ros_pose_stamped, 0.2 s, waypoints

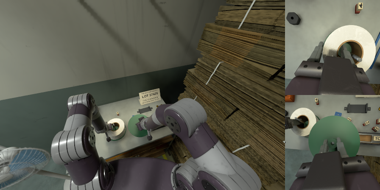R 388 26 217, 46 30 -84, 55 -83 0, 29. L 410 305 89, 42 14 -90, 31 -95 0, 60. Base. Camera 25 3 875, 72 1 -70, 1 -100 0
right_pose: {position: {x: 0.3882, y: 0.0261, z: 0.2165}, orientation: {x: -0.918, y: -0.276, z: -0.274, w: 0.081}}
right_gripper: {position: 0.0293}
left_pose: {position: {x: 0.4102, y: 0.3054, z: 0.0893}, orientation: {x: -0.962, y: -0.154, z: -0.224, w: 0.036}}
left_gripper: {position: 0.0604}
base: {forward: 0.0000, left: 0.0000, turn_left: 0.000}

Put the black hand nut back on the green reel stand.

right_pose: {position: {x: 0.3879, y: 0.0257, z: 0.2175}, orientation: {x: -0.917, y: -0.276, z: -0.275, w: 0.082}}
right_gripper: {position: 0.0000}
left_pose: {position: {x: 0.4113, y: 0.3062, z: 0.1202}, orientation: {x: -0.962, y: -0.154, z: -0.224, w: 0.036}}
base: {forward: 0.0001, left: 0.0000, turn_left: 0.000}
